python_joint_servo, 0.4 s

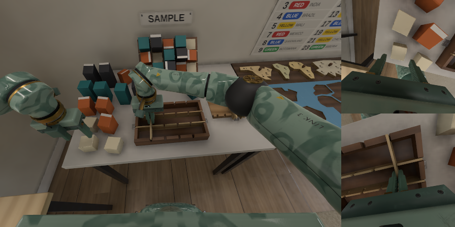R joints 84 -7 -92 62 -130 102 33, 475 81 40, -14 0 -99, -8 100 1, 4. L joints 90 74 -94 130 -131 98 -146, 378 316 100, 0 1 -100, 14 -99 -1, 62. Torso joints 265. Base. Camera 169 0 528, 57 0 -82, -1 -100 0
right.servo_j([1.461, -0.114, -1.605, 1.086, -2.260, 1.786, 0.573])
right.gripper.move(0.004)
left.servo_j([1.570, 1.296, -1.639, 2.262, -2.295, 1.705, -2.541])
left.gripper.move(0.062)
torso.move(0.265)
base.move(0.000, 0.000, 0.000)

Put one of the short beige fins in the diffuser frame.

right.servo_j([1.448, -0.120, -1.609, 1.068, -2.264, 1.772, 0.569])
right.gripper.move(0.000)
